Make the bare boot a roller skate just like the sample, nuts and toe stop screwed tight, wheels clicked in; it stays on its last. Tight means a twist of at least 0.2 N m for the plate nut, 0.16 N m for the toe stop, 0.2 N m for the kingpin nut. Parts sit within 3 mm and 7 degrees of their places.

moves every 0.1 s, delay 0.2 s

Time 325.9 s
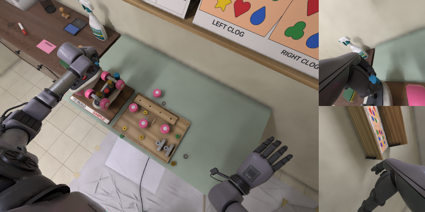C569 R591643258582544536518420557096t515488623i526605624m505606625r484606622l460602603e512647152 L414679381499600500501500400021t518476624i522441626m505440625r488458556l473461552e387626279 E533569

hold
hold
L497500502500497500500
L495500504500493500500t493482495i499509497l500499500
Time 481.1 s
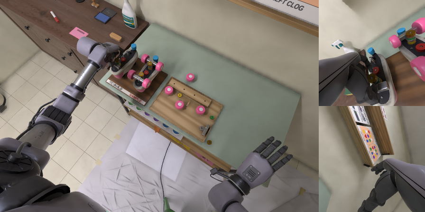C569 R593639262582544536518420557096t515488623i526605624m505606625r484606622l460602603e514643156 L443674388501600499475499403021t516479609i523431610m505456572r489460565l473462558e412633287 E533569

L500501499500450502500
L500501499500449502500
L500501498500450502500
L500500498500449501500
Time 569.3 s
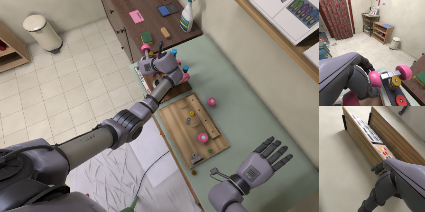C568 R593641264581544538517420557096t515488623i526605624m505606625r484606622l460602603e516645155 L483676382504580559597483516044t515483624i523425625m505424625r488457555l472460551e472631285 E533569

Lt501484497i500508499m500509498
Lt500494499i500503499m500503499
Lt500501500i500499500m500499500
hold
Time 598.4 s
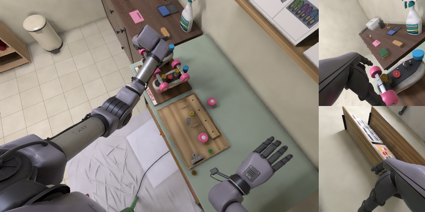C568 R593641264581544538517420557096t515488623i526605624m505606625r484606622l460602603e516645155 L481665393500600500540500409071t515512623i526397625m505456575r489460568l473463563e462628295 E533569

Lt500492501i500503500
Lt500489501i500507500
Lt500487501i499509500
Lt499489497i499508499
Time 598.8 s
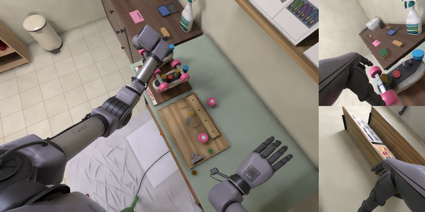C568 R593641264581544538517420557096t515488623i526605624m505606625r484606622l460602603e516645155 L481665393500600500540500408062t515505624i525401627m505456574r489460566l473463560e462628295 E533569

Lt500489492i500507497
Lt500489487i499509493
Lt500490487i499510489
Lt500490492i499510487
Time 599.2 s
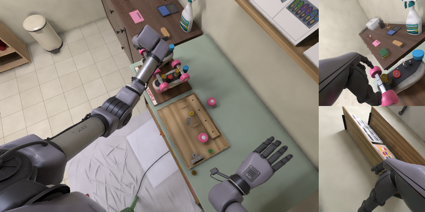C568 R593641264581544538517420557096t515488623i526605624m505606625r484606622l460602603e516645155 L481665393500600500540500408040t515490617i524413623m505456574r489460566l473463560e462628295 E533569

Lt500491496i499509491
Lt500497499i499509495
Lt500497500i500503499
Lt500498500i500503500
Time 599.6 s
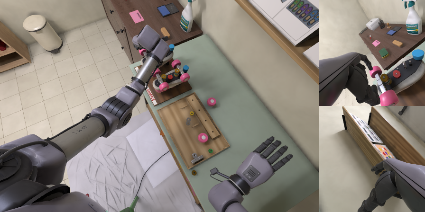C568 R593641264581544538517420557096t515488623i526605624m505606625r484606622l460602603e516645155 L481665393500600500540500408023t515479609i523426610m505456574r489460566l473463560e462628295 E533569

Lt500497499i500502499
Lt501493498i500507497m500500498r500500498l500499498
Lt500499500i500501500m500501500r500499500l500499500
Lt500498499i500504499m500500499r500500499l500500499
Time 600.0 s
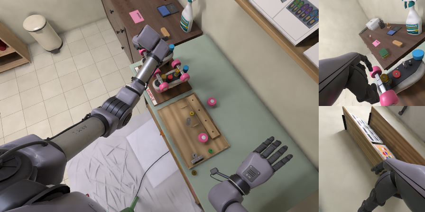C568 R593641264581544538517420557096t515488623i526605624m505606625r484606622l460602603e516645155 L481665393500600500540500408018t516476608i523431609m505456574r489460566l473463559e462628295 E533569

Lt499503501i500498502m500500501r500500501l500500501
hold
Lt500502501l500500501
Li500499500
hold
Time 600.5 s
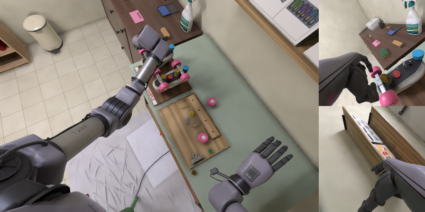C568 R593641264581544538517420557096t515488623i526605624m505606625r484606622l460602603e516645155 L481665393500600500540500408018t515477608i523431610m505457574r489460566l473462559e462628295 E533569

B501498495
B503492482
B506484465
B508477450
B509473441
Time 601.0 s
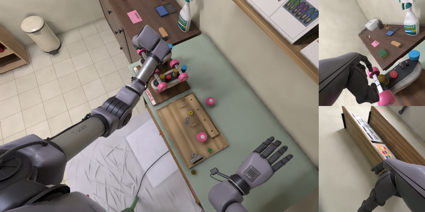C568 R595641261582544536519420557096t515488623i526605624m505606625r484606622l460602603e517645153 L487665393500600500538500408019t515477609i523430610m505457574r489460566l473462560e469628295 E533569

B509473441
B508477448
B506483462
B503491480
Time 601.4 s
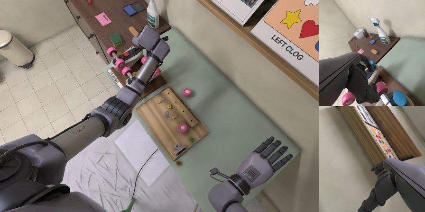C569 R597641256583544533520420556096t515488623i526605624m505606625r484606622l460602603e514645151 L494665392500600500535500406019t516477609i523430610m505457574r489460566l473462560e471628294 E533569

hold
hold
hold
hold
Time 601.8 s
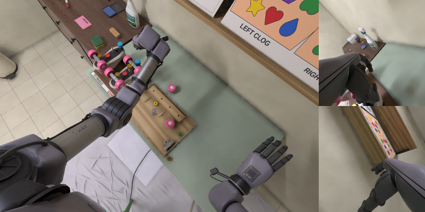C569 R592644264582544537518420557096t515488623i526605624m505606625r484606622l460602603e514648156 L481668394500600500540500408019t516477609i523430610m505457574r489460566l473462560e461631296 E533569

L501501499
L501502495500503500500
L502505488500507500500
L503509479500512500500
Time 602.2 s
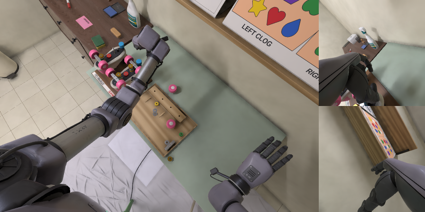C569 R590644255583544535519420557096t515488623i526605624m505606625r484606622l460602603e510648150 L483668388500600500537500407019t516477609i523430610m505457574r489460566l473462560e461632290 E533569

L505511471500517500500
L506513463500521500500
L507515457500524500500
L508516454500526500500
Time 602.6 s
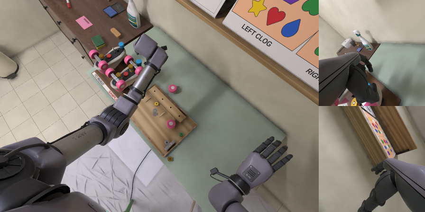C569 R590644255583544535519420557096t515488623i526605624m505606625r484606622l460602603e510648150 L485671378500600501516501401019t516477609i523430610m505457574r489460566l473462560e456641278 E533569

L508516454499527500500
L508516455499527499500
L508518454499527499500
L507521457499527500500
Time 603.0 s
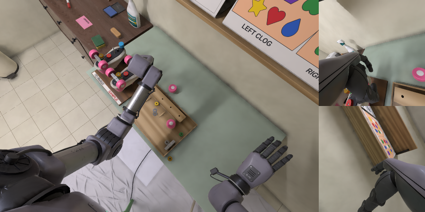C569 R591644256583544535519420557096t515488623i526605624m505606625r484606622l460602603e510648150 L488678358500600501477501403019t516477609i523430610m505457574r489460566l473462560e448650260 E533569

L507525459500527500500
L507530462500527499500
L506534463499527499500
L505534467499526500500
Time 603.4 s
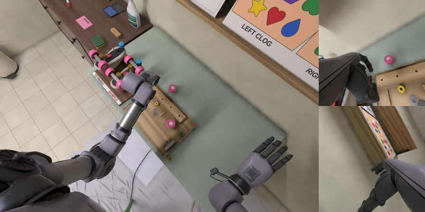C569 R591644256583544535519420557096t515488623i526605624m505606625r484606622l460602603e510648150 L491688339500600501440501420019t516477609i523430610m505457574r489460566l473462560e441653247 E533569

L505534468499526500500
L505530473499522499500
L504525478499518499500
L503518484499513500500
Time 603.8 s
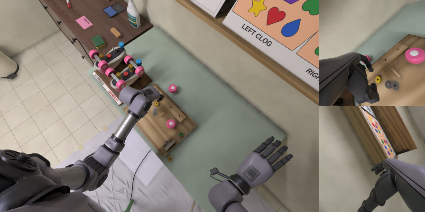C569 R591644255583544535519420557096t515488623i526605624m505606625r484606622l460602603e510648150 L493702324500600501414500449019t516477609i523430610m505457574r489460566l473462560e437654241 E533569

L501511489500508500500
L501505495
hold
hold
